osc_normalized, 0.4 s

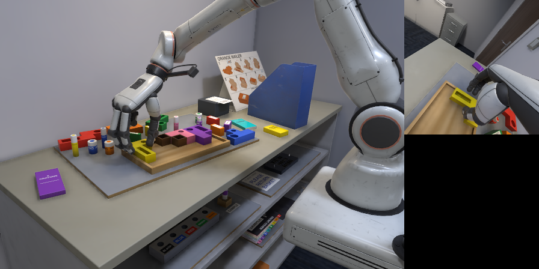R 618 191 812, -2 1 -100, 21 98 1, 46, tips 21 33 176, 34 100 178, 9 101 177, -14 58 92, -31 57 83. Base. Camera 13 748 1158, 53 -76 -36, -81 -58 3

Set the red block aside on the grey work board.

[0.005, 0.003, 0.012, 0.000, 0.000, 0.000, 0.24, -0.001, -0.030, 0.006, 0.000, 0.031, 0.000, 0.000, 0.027, 0.006, 0.000, 0.000, 0.000, -0.002, -0.006, 0.005, 0.000, 0.000, 0.000]
